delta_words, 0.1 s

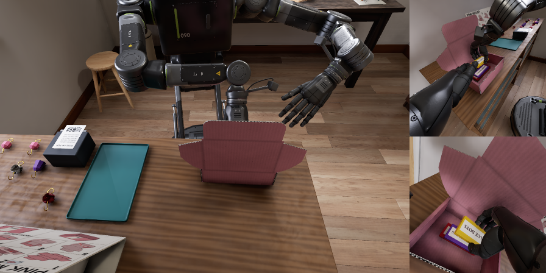R 86 566 470, 0 100 -3, -7 -3 -100, 44, tips 15 17 124, 21 76 125, 4 77 126, -12 74 122, -28 73 110. L 270 515 599, -40 88 25, 60 5 80, 30, tips 56 -104 75, 27 -143 97, 5 -153 102, -17 -145 97, -40 -123 85. Base. Camera 1454, -3 74 67, 100 4 0

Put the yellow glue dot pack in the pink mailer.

R left 1 down 33 near 1 close 15t501521496i500488498m500494499r500497500l500500500 L right 0 close 1t500499500i500500500m500500500r500501501l500500500 B500500500
